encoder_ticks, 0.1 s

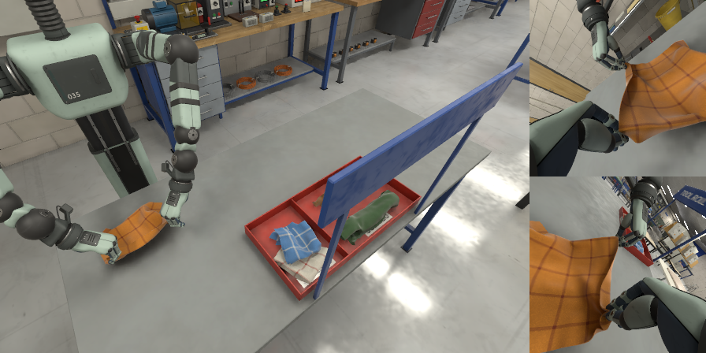R joints 110 9 6 81 -25 -13 -58, 568 -123 83, -1 -1 -100, 51 86 -1, 0, tips 11 35 104, 18 43 106, 2 40 105, -11 38 102. L joints 107 12 25 83 -6 -8 -63, 568 62 84, 1 0 -100, -55 83 -1, 0, tips 11 -37 104, 18 -39 104, 3 -37 105, -11 -38 102. Torso joints 835. Base. Camera 1115 25 770, -58 39 -72, 57 82 -1
3301,2156,2118,2967,1765,1902,1383,0,11,35,104,18,43,106,2,40,105,-11,38,102,3271,2187,2336,2990,1985,1951,1332,0,11,-37,104,18,-39,104,3,-37,105,-11,-38,102,835,0,0,2048

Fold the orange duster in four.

3274,2156,2128,2933,1775,1911,1404,0,16,63,90,16,25,97,4,32,101,-11,38,102,3244,2177,2341,2951,1993,1955,1352,0,16,-62,90,16,-24,96,5,-30,101,-11,-39,102,835,0,0,2048
